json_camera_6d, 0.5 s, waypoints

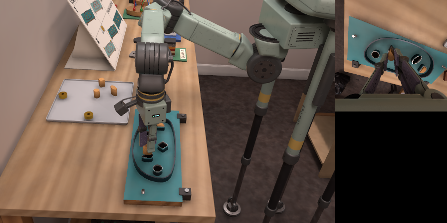R -47 81 896, -5 80 60, -33 -58 74, 16. Base. Camera 687, 6 -79 -60
{"arm": {"position": [-0.047, 0.081, 0.896], "rotation": [-0.942, 0.160, -0.295, -0.331, -0.584, 0.742], "gripper": 0.016}, "base": [0.000, 0.000, 0.000]}

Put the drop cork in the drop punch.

{"arm": {"position": [-0.047, 0.087, 0.901], "rotation": [-0.945, 0.155, -0.289, -0.324, -0.578, 0.749], "gripper": 0.009}, "base": [0.000, 0.000, 0.000]}
